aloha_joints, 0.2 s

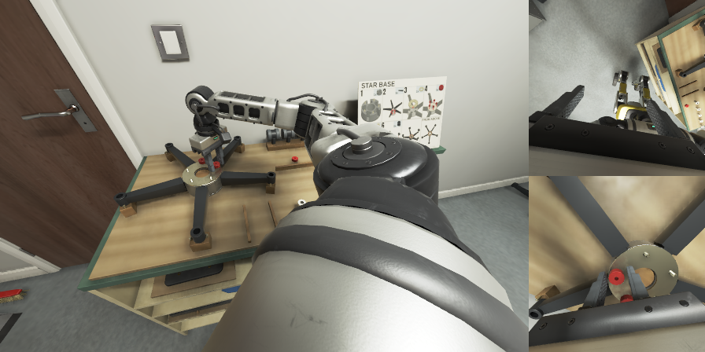R joints 63 65 -59 90 -102 95 -158, 457 -397 83, 0 0 -100, 1 100 0, 35. L joints 169 40 -124 90 -34 115 -136, 295 235 485, 0 0 -100, 0 -100 0, 110. Torso joints 370. Base. Head -60 42. Camera 82 -72 450, 37 -64 -67, -87 -50 0
[2.952, 0.705, -2.160, 1.563, -0.600, 2.016, -2.370, 1.00, 1.096, 1.126, -1.036, 1.563, -1.773, 1.665, -2.761, 0.32, 0.370, 0.000, 0.000, 0.000, -1.048, 0.732]

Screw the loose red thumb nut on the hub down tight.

[2.952, 0.705, -2.160, 1.563, -0.600, 2.016, -2.371, 1.00, 1.098, 1.125, -1.038, 1.561, -1.772, 1.666, -2.802, 0.32, 0.370, 0.000, 0.000, 0.000, -1.046, 0.732]
